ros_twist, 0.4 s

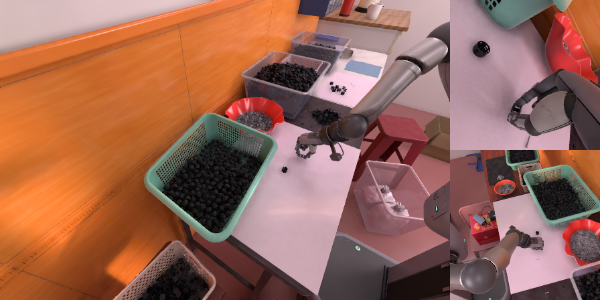R 461 -71 23, 0 -7 -100, 100 -1 0, 4, tips 13 26 104, 13 49 105, 5 37 59, -8 34 53. Camera 410 498 556, 40 -58 -71, -82 -57 0

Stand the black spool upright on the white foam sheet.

twist: {linear: {x: 0.000, y: 0.005, z: -0.003}, angular: {x: -0.72, y: 0.00, z: 0.01}}
gripper: {position: 0.001}
thumb: {thumb_x: 0.000, thumb_y: 0.000, thumb_z: 0.000}
index: {index_x: 0.000, index_y: 0.000, index_z: 0.000}
middle: {middle_x: 0.000, middle_y: 0.000, middle_z: 0.000}
ring: {ring_x: 0.000, ring_y: 0.000, ring_z: 0.000}
